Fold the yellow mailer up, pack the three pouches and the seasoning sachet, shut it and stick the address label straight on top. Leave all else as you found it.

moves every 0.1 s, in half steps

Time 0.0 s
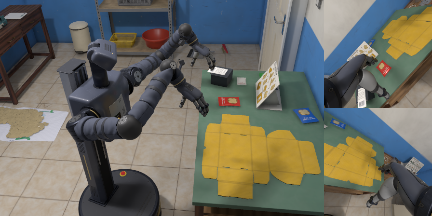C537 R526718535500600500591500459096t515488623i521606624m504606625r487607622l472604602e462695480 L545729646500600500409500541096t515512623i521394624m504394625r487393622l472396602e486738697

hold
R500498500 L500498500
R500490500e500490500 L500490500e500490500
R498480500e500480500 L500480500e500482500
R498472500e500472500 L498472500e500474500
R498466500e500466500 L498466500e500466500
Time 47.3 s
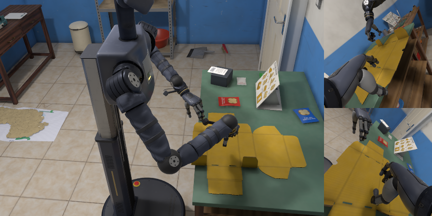C537 R564767534500600500527500596028t516517607i516577607m506544574r490540566l479539559e498724461 L532778594523593471442537572080t514504624i522402625m506415624r490459566l478461559e464707682

Lt500509499i493492499m500545463
Li494495498m501530458
Lt500504499m501512473
Li499498499
Lm500502494
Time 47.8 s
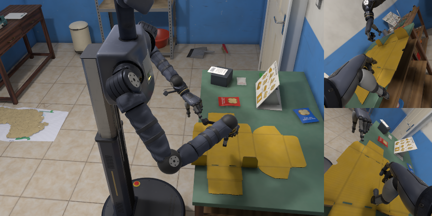C537 R564767534500600500527500596028t516517607i516577607m506544574r490540566l479539559e498724461 L532778594523593471442537572070t515512623i515398625m506456578r490459566l478461559e464707682

hold
Rt500500501i500501502m500500501 Lm500500497
Rt502496508i500507511m499501512
Rt502487515i501518516m499513533
Rt498477514i505524512m499544546
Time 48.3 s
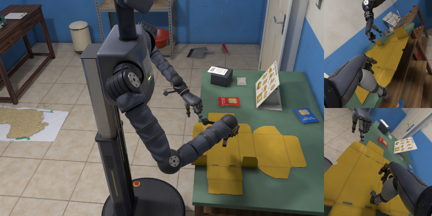C537 R564767534500600500527500596048t518508619i516592622m505550600r490540566l479539559e498724461 L532778594523593471442537572070t515512623i515398625m506456575r490459566l478461559e464707682

Rt498477507i507518505m501557535
Rt499486502i504506502m501541515
Rt500495500i503502501m501522502
Rt500498500i502501500m501510500
hold
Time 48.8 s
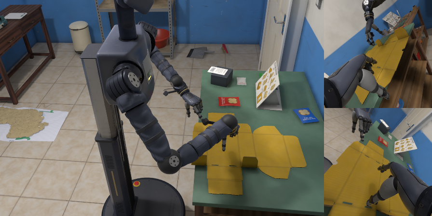C537 R564767534500600500527500596096t516489623i523605625m506605626r490540566l479539559e498724461 L532778594523593471442537572070t515512623i515398625m506456575r490459566l478461559e464707682

R500504502t499509501i501491501m500489500 L500502500t500492501i499508500
R500512502t499516501i500488501m500488500 L500504500t500489501i499512500
R499518504t500514501i500488500m500489500 L500506500t500487501i500511499
R499518504t500504500i500498500m500500499 L500506500t500489497i500511489
R501520504t500509500i500496500m500494499r500500499l500500499 L500506500t500489490i501512482
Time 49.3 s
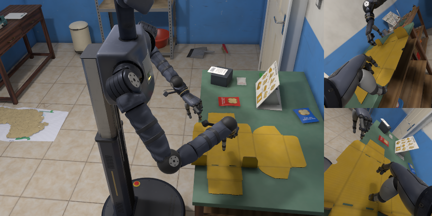C537 R564771535500600500527500596075t515503625i524592626m506594625r490540566l479539559e498724463 L532779594523593471442537572043t515495623i515417619m506456575r490459566l478461559e464707682

R501520504t500503500i500498500m500497500r499500500l500500501 L500506500t501487483i501510485
R499518504i500497499m500495500l500500501 L500506500i501502493
R499518504t500502500i500500499 L500506500i500501499
R499520504t501516499i500494500m500492499r500500498l500500498 L500506500t499499499i500502499
R501518504t500499500i500498500m500499500r501500500l501500500 L500506500t500494500i501507498m500500497r500500498l501500499
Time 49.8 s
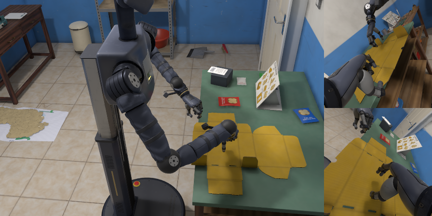C537 R564776536500600500527500596055t516516624i524586625m506585625r490540565l478539559e497726464 L532781594523593471442537572029t516484608i516424607m506456574r490459565l478461559e465708681

R501518504 L500506500t500498500i500502500m500500499r500501500l501500500
R501518504r500500501l500500501 L500506500t501495498i501504499m500500498r500500499l500500499
R499518504i500501500 L500506500t500502499i499496501m500500502r500500501l500500501
R499520504 L500506500r500500501
R499520504 L500506500
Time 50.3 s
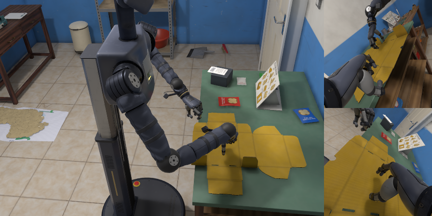C537 R564781537500600500527500596066t515507625i524587625m506587625r490540566l478539560e497727467 L532783594523593471442537572027t516482607i516424607m506456574r490460566l479461559e465709681

R501518504 L500504500i500499500
R502518502 L500504500
R500518502 L500506500
R498520500t500495500i500505500m500505500 L500506500
R500524500 L498506500
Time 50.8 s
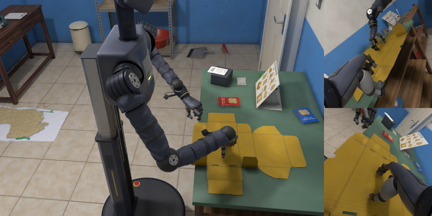C537 R564787538500600500527500596071t515504625i524590625m506590625r490540566l478539560e497728468 L532784594523593471442538572028t516483607i516424607m506456575r490460566l479461559e465709681

R500526500 L498506500
R500526500 L500506500
R498522498 L502504500
L502504500
Rm499503501
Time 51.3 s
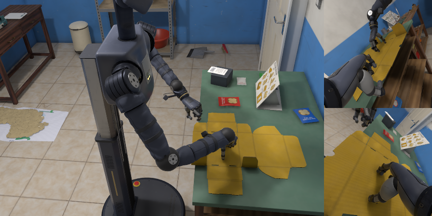C537 R564789538501600500527500596075t515501624i524592625m507590624r490540566l478539560e497729470 L532785594524593471442538572028t516483607i516424607m506456575r490460566l479461559e465710680

Rt500501500m499504501
hold
Rm499505502
hold
Rm499506502 L506500499
L508500500
R499522496m499507502
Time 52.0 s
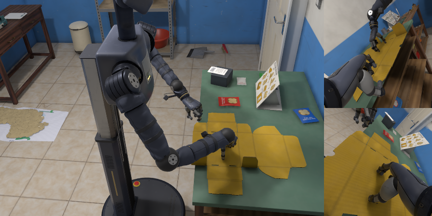C537 R564789538501600501527499596075t515501624i524592625m506590625r490540566l478539560e496729470 L532785594524593471442538572028t516483607i516424607m506456575r490460566l479461559e466710680

Rt500502500 L504502499500498500500
Rm499508502
hold
Rm499509501 L504514499498500498500
L507534497495500495500
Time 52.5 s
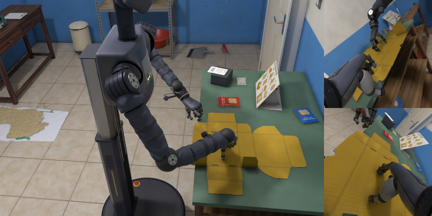C537 R564789538501600501527499596075t515501624i524592625m506590625r490540566l478539560e496729470 L532786594525592470442539571028t516483607i516424607m506456575r490460566l479461559e465711679

Rm499510501 L510542492491500494500
L515536485491500494500
L523524476491500494500
Rt501502501m499510501 L528510471491500494500
Rm499511501 L523494478493500494500
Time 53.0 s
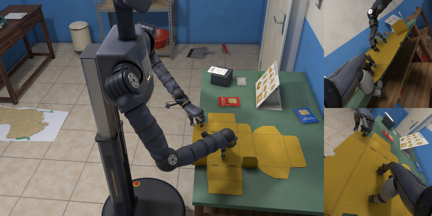C537 R564789538501600501527499596075t515501624i524592625m506591625r490540566l478539560e496729470 L537793589530588463444548568028t516483607i516424607m506456575r490460566l479461559e468718674

L510482492493500494500
L502476498493502494500
Rm499510501 L500472498493504494500
Rt500501500 L502470492495506497500
L504468489496506497500
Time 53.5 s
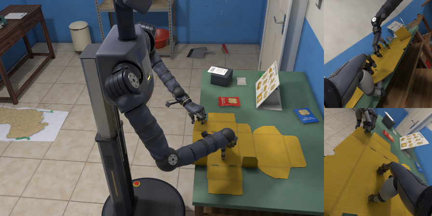C537 R564788538501600500527499596076t515502625i524592625m506592625r490540566l478539560e497729470 L537787587534584457449555566028t516483607i516424607m506456575r490460566l479461559e469716675

L506468481498506500500t501499499
L505470475502508502500
L505474466505508505500
L506478460509508508500
L505486454512506509500
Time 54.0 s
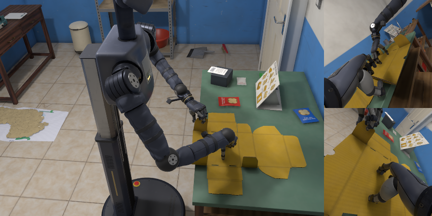C537 R564788538501600501527499596076t515501624i524592625m506592625r490540566l478539560e496729470 L538779579529586457452551571029t516483607i516424607m506456575r490460566l479461559e474715676

L505494448514506509500m500501499
Rt500501500 L504508444514504511500t502497499
L505520446518500514500
L502526453518500512500t501499499
Rm500506501 L500530461516500512500e519534459
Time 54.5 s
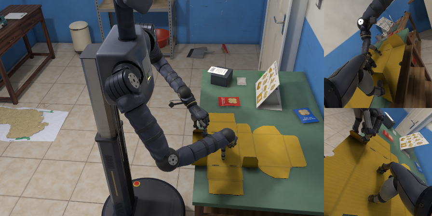C537 R564789538501600501527499596078t515501624i524592625m506596625r490540566l478539560e496729470 L537782566519594471450535579026t516482606i516424607m506457574r490460566l479461559e480724667

Rm500505501 L500536469514500511500e518526463
Rm500504501 L503536478512500509500e513522468
L503530486509500506500t500501500e507518475
Rt499502501m500503502 L502524492505500503500e503512484
L501514496504500503500t500502500e502506490
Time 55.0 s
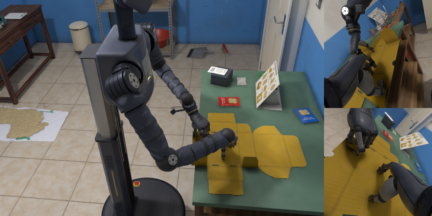C537 R564788538501600501527499596078t515501624i524592625m506595625r490540566l478539560e496729470 L537790561512597480448523582026t516481606i516424607m506457574r490460566l479461559e483730660

Rm500502501 Le501502496
Rt500503500i500499500m500502500 L503494505496500497500
Rt500509501i500495501m500497500r500500498l501500498 L503476513491500494500t501502501
Rt500518500i500492501m500492500r500500497 L505458526487500493500
Rt500520500i499492501m500491500r500500497l501500497 L505454536485500493500t500502500
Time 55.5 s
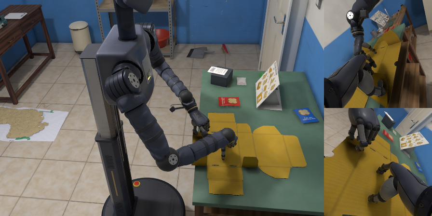C537 R564788538501600501527499596076t515501625i524590626m506595625r490540564l479539558e497729470 L537785564515596476449529581028t517483607i516424607m506457574r490460566l479461559e482727664

Rt500519500r500500497 L507460544486500491500
Rt501515500i500495500r500500497l501500497 L508468551488500491500t499500500
Rt501509500i500497500m500499500r500500497 L507476555491498496500
Rt501505500i500499500m500501500r500500497l500500498 L507482555496494499500
Rt500502500m500502500r500501497l500500498 L506470540t500499500
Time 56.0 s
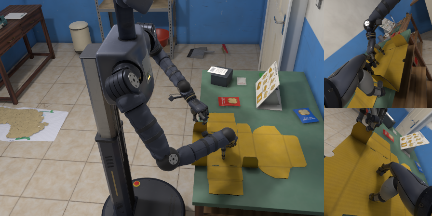C537 R564788538500600500527500596068t515505625i524589626m506587625r490540560l479539555e497729470 L538776577521592467450539577028t516483607i516424607m506457574r490460566l479461559e479715677

Rt500501500i500501500r500501499l500501499 L503450517500498500500
Rt501500500m500503501r500502500 L504456503
Rt500499500i500502500r500501502l500501501
Rm500503501r500500502l500500502 L504498499
Rr500499503l500499503
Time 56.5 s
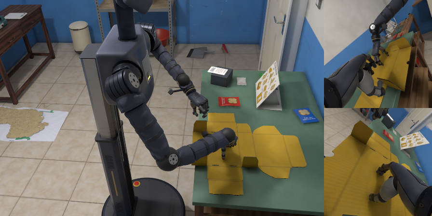C537 R564788538500600500527499596069t515505624i524589626m506588625r490541560l479540555e497729470 L538768580522592468449539577027t516483607i516424607m506457574r490460566l479461559e478710680

Rt500498500
Rr500500502
Rr500500502l501500501
L504504499
Ri500503500l500500501
Rl500500501 L504502499
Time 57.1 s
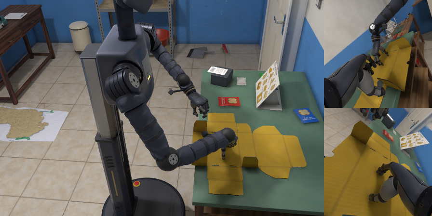C537 R564788538501600500527499596069t515505624i524589626m506588625r490540564l479539558e497729470 L538768579522592467449539577027t516483607i516424607m506457574r490460566l479461559e478710680

Rm500504500
Rr500500501
L498502491500496500500
L484502468502484502500
Rt500498500 L471502451504472503500
L467502444504466503500
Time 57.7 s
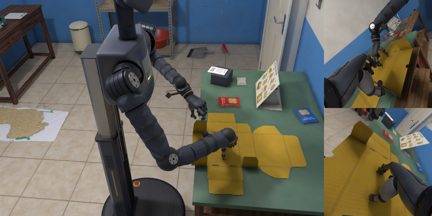C537 R564788539500600501527499596071t515504624i524589626m506591625r491540565l479539558e497729470 L535768574524593471440538571027t516483607i516424607m506457574r490460566l479461559e467721671

L468506446504464503500
L473512452504464503500
L478522459504468503500
L486540470502480502500
L492556480500492500500
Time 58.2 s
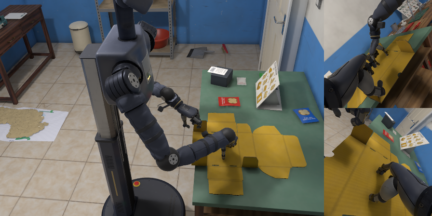C537 R564788538500600501527499596071t515505624i523589626m506592625r491540565l479539558e497729470 L528773562529594480422535552027t516483607i516424607m506457574r490460566l479461559e439733641

L498566489
L503570496498500498500
L508570500497500495500
L516562499497500493500
L537542498495500493500
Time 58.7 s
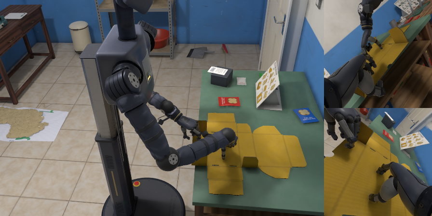C537 R564788538500600501527499596071t515504624i523589626m506592625r491540565l479539558e497729470 L529791561532592479423538551027t516483607i516424607m506457574r490460566l479461559e437734634

L550520496493500492500
L533498499494500491500
L512482500492500488500
L502472500491500486500
L506464499491500486500t499500499
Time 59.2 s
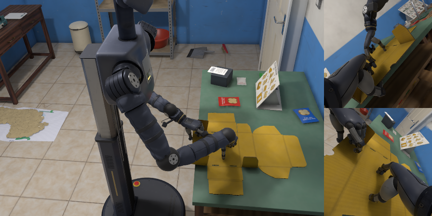C537 R564788538500600501527499596071t515504624i524589626m506592625r491540565l479539558e497729470 L535790560542587473427550547028t517483607i516424607m506457574r490460566l479461559e439736633

L515456499494500491500
L523452499t499499498
L533454497
L544458495503500505500t498498498
L552466495506500509500t498498498
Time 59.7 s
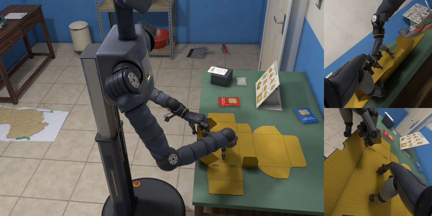C537 R564788538500600501527499596071t515504624i523589626m506592625r491540565l479539558e497729470 L541779560545585471429553546029t517484607i516424607m506457574r490460566l479461559e443737636

L555476493506500511500t498498498e580516527
L550486494506500509500t498498498e575514522
L540492496507502508500e557510512
L523498499
L506500501
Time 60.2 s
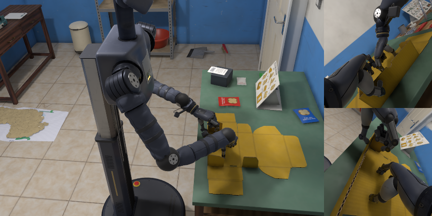C537 R564789538500600500527499596073t515503624i523591626m506592625r491540565l479539558e497729470 L551775559538589475426546549027t516482606i516424607m506457574r490460566l479461559e458740639

L483506505498500498500t498499499
L462510506495500495500
L452518506495500493500
L452524504497500493500
L458522504t500501500
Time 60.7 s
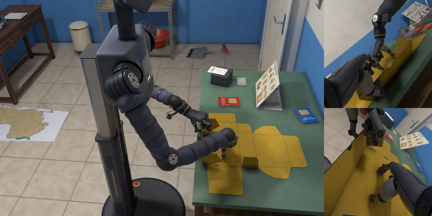C537 R565789538501600500527499596073t515503624i523591626m506592625r491540565l479539558e497729470 L541778560543586472428551547026t515481606i516424607m506457574r490460566l479461559e445737638

L460516504500500502500
L463506502503500507500
L469490502506500509500t501501500
L484460501
L496444499
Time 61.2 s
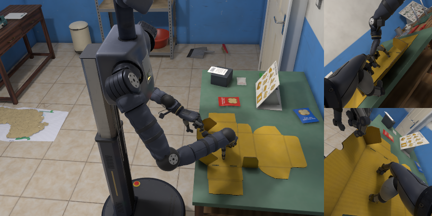C537 R565789538501600500527499596073t515503624i523591626m506592625r491540565l479539558e497729470 L532775561540588474426547549027t516482606i516424607m506457574r490460566l479461559e438733639

L502462498t500501500
hold
hold
L510488541503506505500
L517472583509512508500
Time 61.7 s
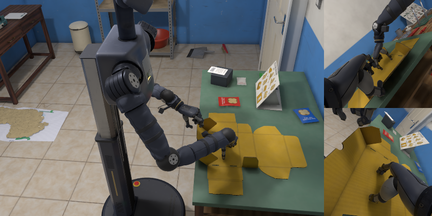C537 R564789538501600500527499596073t515504624i523591626m506592625r491540565l479539558e497729470 L532769564538589475427546550028t516483606i516424607m506457574r490460566l479461559e440732645

L526468601511516508500
L531472596510518510500
L548480584512520511500
L569490570512520511500
L589502551512518511500
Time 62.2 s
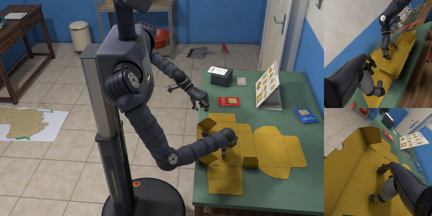C537 R564789538501600500527499596073t515503624i523590626m506592625r491540565l479539558e497729470 L542763588526594479433534567028t516483606i516424607m506457574r490460566l479461559e469712679

L601512535512516511500
L605520524512516511500e612472501
L605524514511516508500e600488482
L604528503509516508500e594498469
L604534499511516508500e591508456
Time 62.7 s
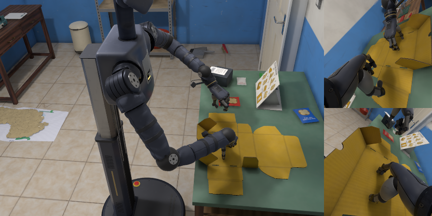C537 R565789538501600500527499596073t515503624i523590626m506592625r491540565l479539558e497729470 L569769595515598486442520579028t516483606i516424607m506457574r490460566l479461559e499705678

L600542490510518510500e584522442
L597546485509518508500
L594550481511516508500
L592552480511514508500
L590550482511514506500
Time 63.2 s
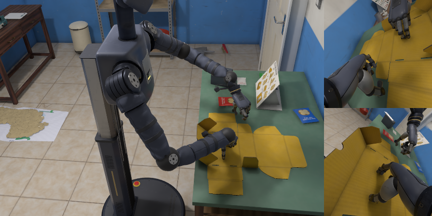C537 R565789538501600501527499596073t515503624i523590626m506592625r491540565l479539558e497729470 L594782591504600494454508589028t516483606i516424607m506457574r490460566l479461559e521712658

L585546485511514506500
L557532489507510506500
L523514497
hold
hold
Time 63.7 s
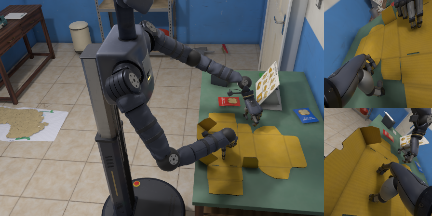C537 R565789538500600500527499596073t515503624i523591626m506592625r491540565l479539558e497729470 L606788589500600498461502592028t516483606i516424607m506457574r490460566l479461559e531713641

hold
hold
L502504498
L502504500
L502504500
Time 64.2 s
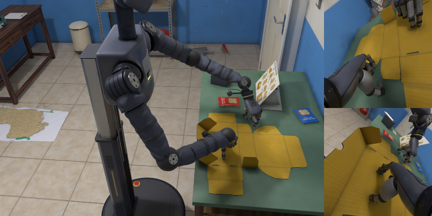C537 R565789538500600500527499596073t515503624i523591626m506592625r491540565l479539558e497729470 L606788589501600498460502592028t516483606i516424607m506457574r490460566l479461559e531713641

hold
hold
L502516498
L501528496
L501532496
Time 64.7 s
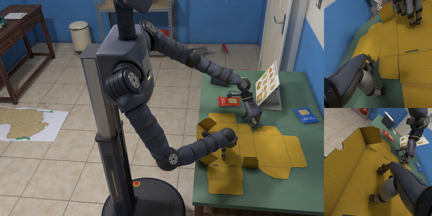C537 R565789538500600500527499596073t515503624i523591626m506592625r491540565l479539558e497729470 L605792589500600498461502592028t516483606i516424607m506457574r490460566l479461559e531714639

L503526495
L502516490
L501508486
L499508484
L499508484t501500500
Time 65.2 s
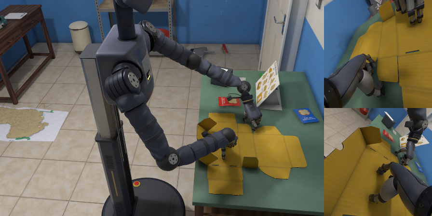C537 R564789538501600500527499596073t514503624i523591626m506592625r491540565l479539558e497729470 L606794587501600499460502592028t515483606i516424607m506457574r490460566l479461559e531715636

hold
hold
L500510490t503499500
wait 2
L500506490494500501500
L500504490488500500500t503499499
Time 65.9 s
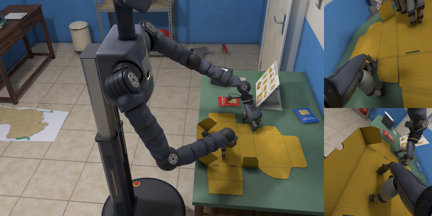C537 R564789539501600501527499596073t514503624i523590626m506592625r491540565l479539558e497729470 L606794587501600498460502592029t515484607i516424607m506457574r490460566l479461559e531715636

L500500492482500496500
L500496492478500496500t504498499
L500492490474500497500
L498490489474500497500
L498488489474500497500t504498499
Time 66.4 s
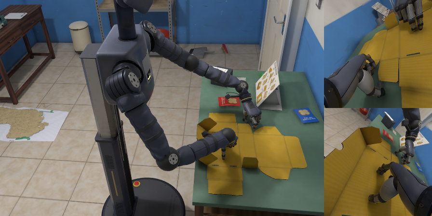C537 R565789538500600501527499596074t515502624i523590626m506591625r491540565l479539558e497729470 L606792586505598479461521590028t516483607i516424607m506457574r490460566l479461559e528719637

L500484490472500496500t504497499
L500484490474498497500
L500484490476498497500
L498484489478500499500
L499484487480500500500t502498499
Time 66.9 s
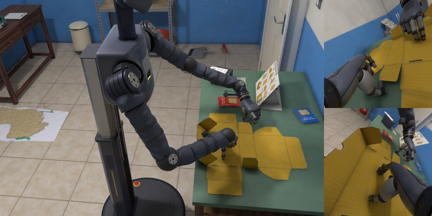C537 R564789538500600501527499596074t515501624i523590626m506591625r491540565l479539558e497729470 L606786585508590458461542582027t517482606i516424607m506457574r490460566l479461559e526721636

L499486485482498500500
L499488487485500501500
L502500500498500502500
L505516515510500500500t503500500
L505530517518500500500t501501500
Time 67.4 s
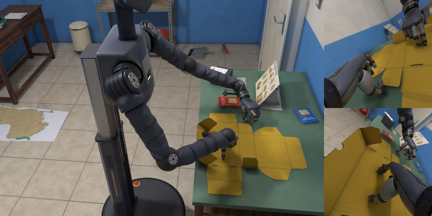C537 R564789538500600501527499596074t515502624i523591626m506591625r491540565l479539558e497729470 L606785586508588453461546580026t518481606i516424607m506457574r490460566l479461559e526721636

L503536513518500500500t498502500
L503526507510500500500
Lt498501500
hold
Lt499501500
